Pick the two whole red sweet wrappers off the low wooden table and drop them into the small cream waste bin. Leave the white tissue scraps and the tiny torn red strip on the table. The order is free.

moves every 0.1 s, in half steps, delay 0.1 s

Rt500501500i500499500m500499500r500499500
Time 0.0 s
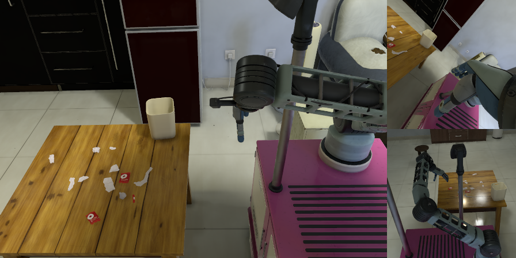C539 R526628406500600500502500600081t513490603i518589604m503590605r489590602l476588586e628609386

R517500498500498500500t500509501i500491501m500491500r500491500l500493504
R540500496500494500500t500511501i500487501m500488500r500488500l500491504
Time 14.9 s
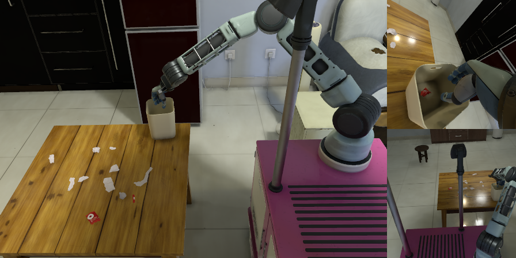C539 R455702544500600500427500568033t513517604i517563605m503563605r490561602l476563592e568604535

Rr500502500l501502500
hold
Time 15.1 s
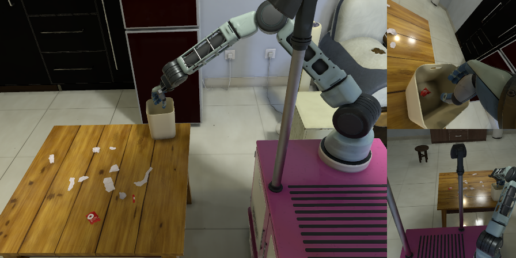C539 R455702544500600500427500568034t513516604i517563606m503563605r489563602l477565592e568604535

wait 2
R493480480499498502500t500502500i500498500r500497500l500497500
R484464459498494501500t500507499i500496499m500498500
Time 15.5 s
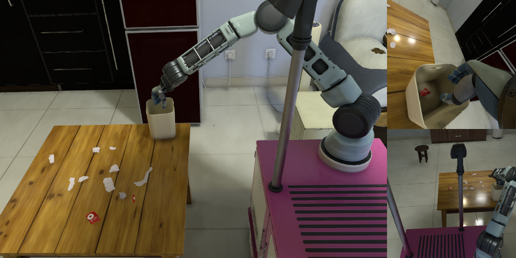C539 R454700543500600500427500568034t513516604i517562606m503563605r489562602l477564592e568604534

R473454435498492501500t500502500i500498500m500499500
R467454419497492503500t500505499i500497499m500498499
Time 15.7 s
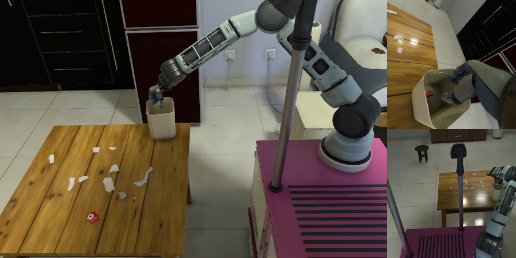C539 R451696536499600499425500566028t513520604i517560605m503562605r489560602l477562592e567603532

R461462405499492504500t500499500i501500500m500499500
R457474402499492504500t500504500i500497500m500499500e470510465
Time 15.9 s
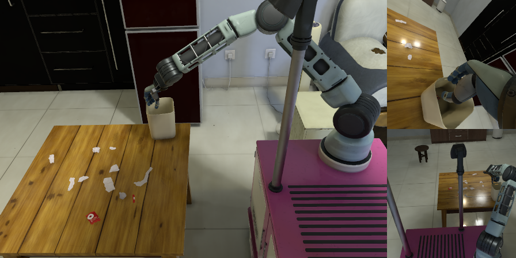C539 R447691526498600498423500563026t513521604i517559605m503561605r489560602l477562592e565602527

R458488400497492503500t500499500i500500501m500501500
R458498400497492503500t500504500i500497500m500499500
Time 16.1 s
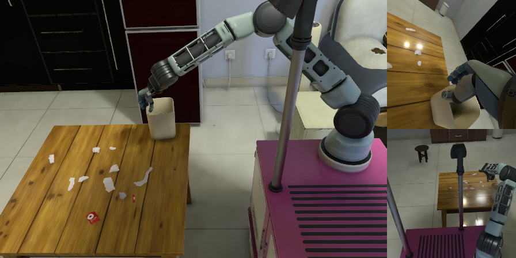C539 R442690515497600497421499561025t513522604i518558605m503561605r489560602l477562592e561604524

R458508400497492503500t500497500i500501500
R458516400497490503500t500497501
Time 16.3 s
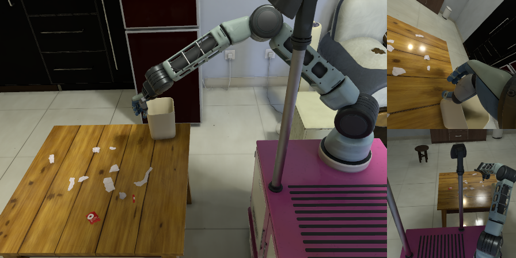C539 R437691504496600496419499559024t513523604i518557605m503560605r489560602l477562592e557607519

R459520405497490503500e456536462
R458526400497492503500i500501500e455542459
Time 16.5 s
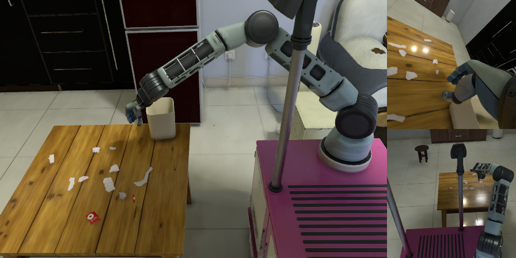C539 R433694494495600494417499555027t513519604i518559605m503560605r489560602l477562592e552610515

R459530405497492503500e455544457
R460532407497492503500e458544454
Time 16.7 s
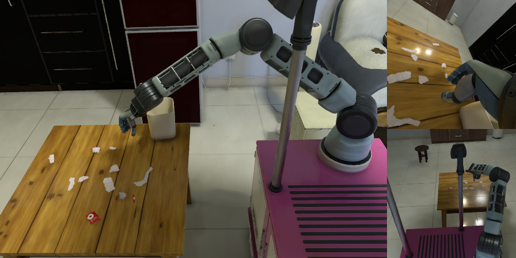C539 R428697483494600493415499553028t513519605i518559605m503560605r489560602l477562592e547615510

R460534409498492506500e459548450
R461536405498492506500
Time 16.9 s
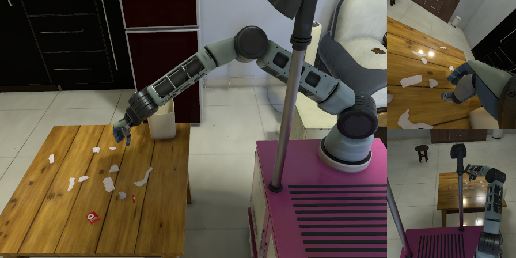C539 R423701473493599492414498550028t513519605i518559605m503560605r489560602l477562592e542621504

R462538409497492503500
R462540409497492503500
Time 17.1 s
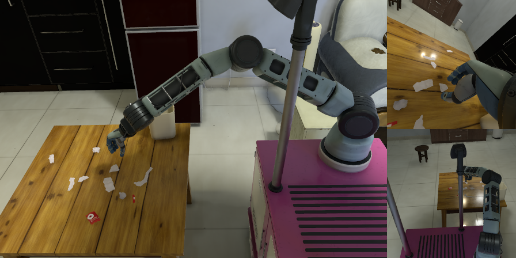C539 R419706462492599491412498548028t513519605i518559605m503560605r489560602l477562592e538627498

R462540409497492503500
R462538409497490503500
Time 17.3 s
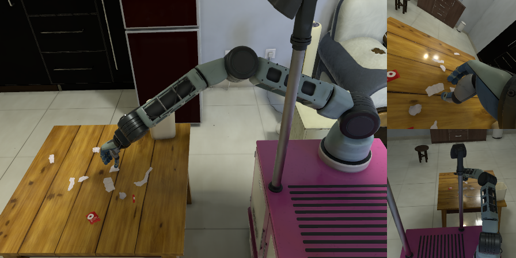C539 R415710452492599489411497545028t513519605i518559605m503560605r489560602l477562592e534633491

R460538409497490505500
R460538407497492505500e473584431
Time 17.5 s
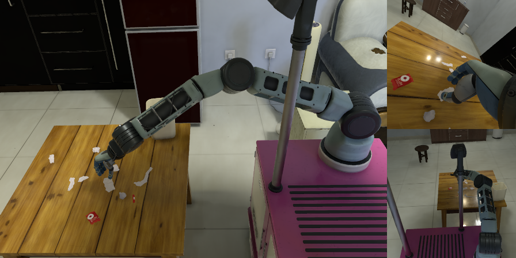C539 R410715443491599488409497541028t513519605i518559605m503560605r489560602l477562592e530641484

R462536409497492503500
R465532419499492504500
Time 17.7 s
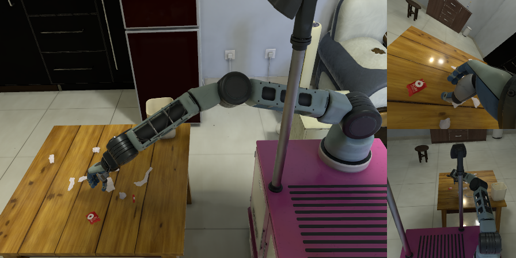C539 R406719433490599486408496539028t513519605i518559605m503560605r489560602l477562592e528651476

R472522433499492504500
R480512451497494503500
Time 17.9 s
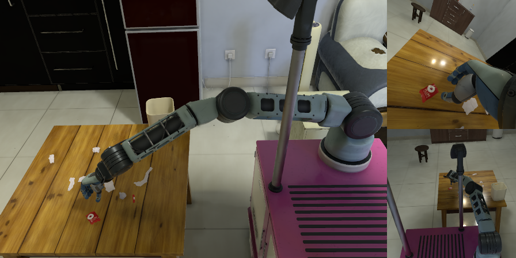C539 R403722425490598486407495536028t513519605i518559605m503560605r489560602l477562592e527659468

R490504477
hold
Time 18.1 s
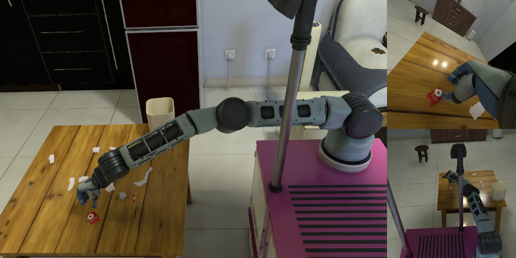C539 R401723422489598485406495535028t513519605i518559605m503560605r489560602l477562592e527663464

hold
hold
hold
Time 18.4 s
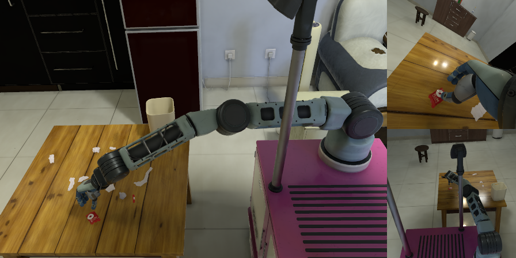C539 R401723422489598484406495535028t513519605i518559605m503560605r489560602l477562592e527663464

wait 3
R500516500
R500536500
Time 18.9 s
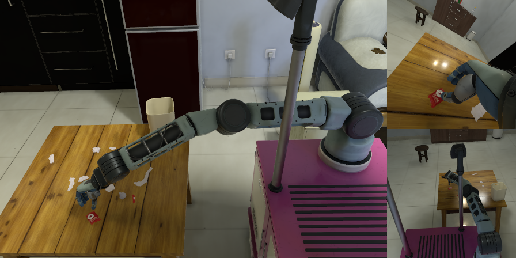C539 R401724422489598484406495535028t513519605i518559605m503560605r489560602l477562592e527664464

R500550500
R500554500
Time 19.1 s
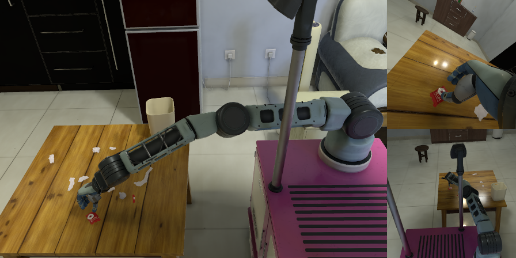C539 R401730422489598484406495535028t513519605i518559605m503560605r489560602l477562592e526667463

R502548501
R502540501
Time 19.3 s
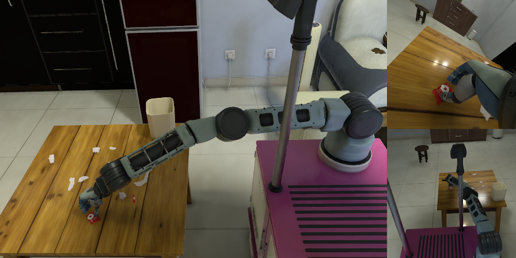C539 R401736422489598484406495535028t513519605i518559605m503560605r489560602l477562592e526671462

R500528500
R502520499
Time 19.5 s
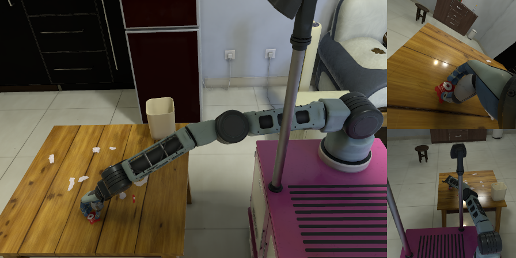C539 R401739422489598484406495535029t513518605i518559605m503560605r489560602l477562592e526673462

R502510499
hold
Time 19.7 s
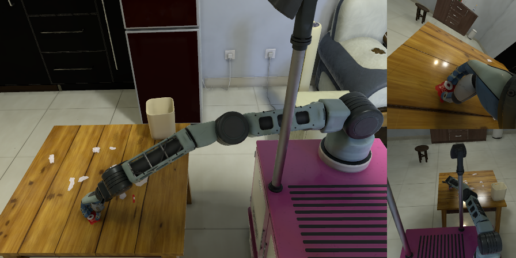C539 R401739422489598484406495535028t513519605i518559605m503560605r489560602l477562592e526674462

hold
Rt500505500i500496500m500497500r500496500l500496500
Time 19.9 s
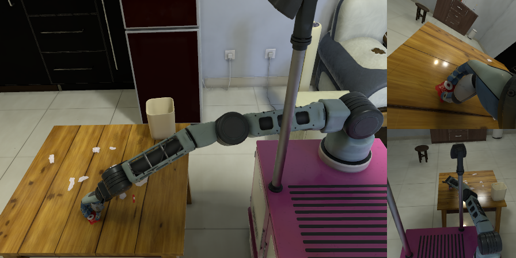C539 R401739422489598484406495535028t513519605i518559605m503560605r489560602l477562592e526674462

Ri500495500m500496500r500495500l500495500
Rt500505500i500495500m500496500r500495500l500495500
Rt500506500i500495500m500496500r500495500l500495500
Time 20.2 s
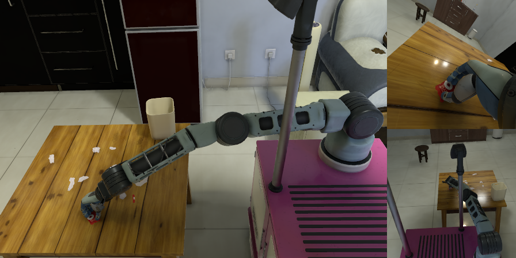C539 R401739422489598484406495535024t513519605i518556605m503557605r489556602l477558592e526674462

Ri500495500m500496501r500495500l500494500
Rt500507499i500495500m500496500r500495500l500494500
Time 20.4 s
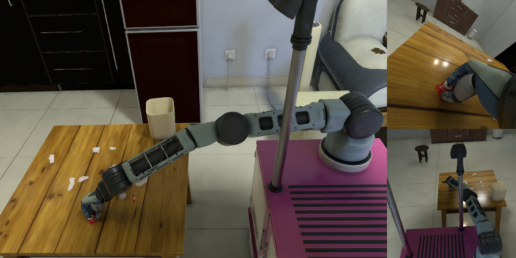C539 R401739422489598484406495535022t513520605i518553605m503555605r489554602l477555592e526674462

Rt500508499i500495500m500495500r500495500l500494500
Rt500509499i500494500m500494500r500495500l500494500
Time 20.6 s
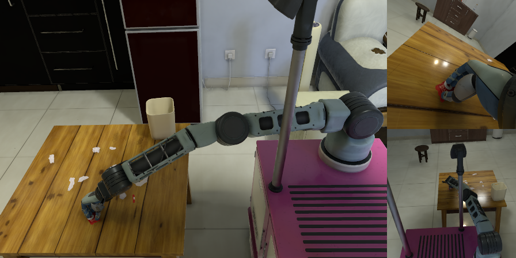C539 R401739422489598484406495535018t513521605i518550605m503552605r489551602l476551592e526674462

Ri500494500r500495500l500494500
Rt499507500i500494500m500495500r500495500l501494500
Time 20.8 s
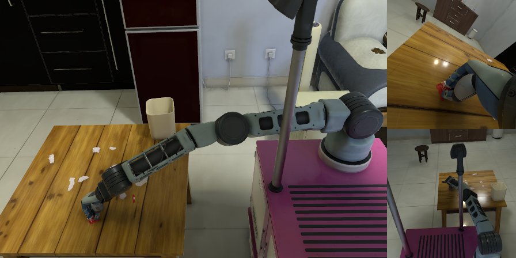C539 R401739422489598484406495535011t513524605i518547606m503550605r489547602l476548592e526674462

Rt500506500i500494499m500495500r500495500l501494500
Rt500507499i500493498m500495500r500495500l501495500
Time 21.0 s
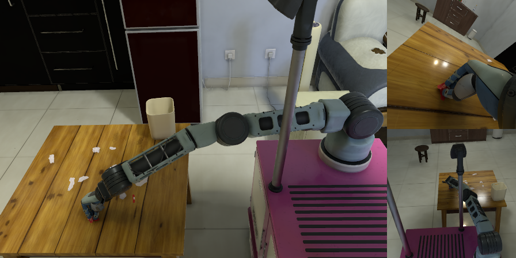C539 R400739422489598484406495535007t513526605i518544606m503548605r489545602l477544592e526674462

Rt500508499m500495500r500495500
Rt500508499m500495500r500496500
